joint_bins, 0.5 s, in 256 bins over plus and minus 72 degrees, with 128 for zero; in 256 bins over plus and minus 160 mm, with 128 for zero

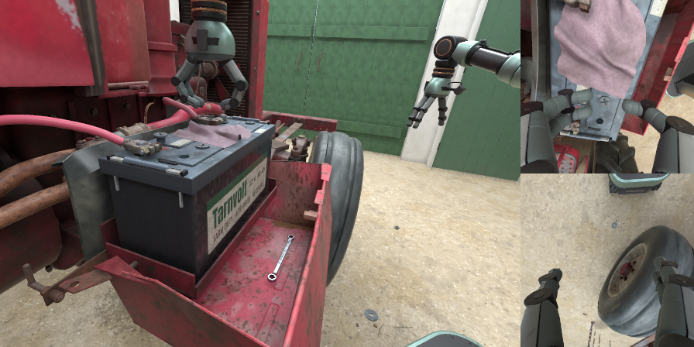R joints 24 0 81 0 -105 -90, 544 -237 843, 0 0 -100, 0 100 0, 126, tips 0 -75 146, 12 74 147, -12 74 147. L joints 13 53 83 53 -99 50, 454 548 917, -1 -1 -100, -56 -83 1, 37, tips 0 28 130, 12 -26 131, -12 -26 130. Torso joints 755. Camera -60 674 1010, 83 -39 -40, -40 -92 6

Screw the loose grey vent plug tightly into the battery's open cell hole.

128 128 128 128 128 128 255 128 128 128 128 128 128 128 128 128 153 125 84 115 135 101 74 128 128 128 128 128 128 128 128 128 128
